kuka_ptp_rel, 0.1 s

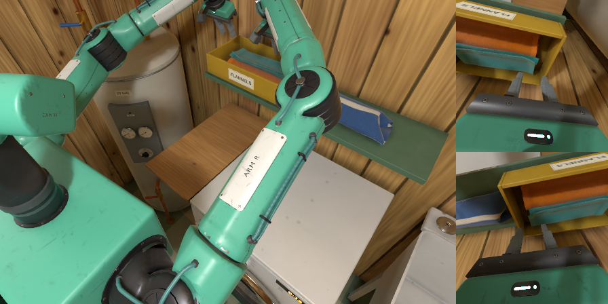R joints 116 7 -106 49 -81 81 -132, 814 -69 473, 41 -6 -91, 12 99 -1, 40. L joints 104 16 -76 47 78 -89 22, 843 170 475, 41 -6 -91, 13 99 0, 40. Torso joints 728. Base. Camera 52 -377 899, 54 39 -75, 56 -83 -3

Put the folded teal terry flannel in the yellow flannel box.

R: PTP_REL {A1 0.33, A2 0.23, A3 0.08, A4 0.69, A5 0.06, A6 0.20, A7 0.42}
L: PTP_REL {A1 0.03, A2 0.51, A3 0.14, A4 1.02, A5 0.02, A6 -0.31, A7 0.48}
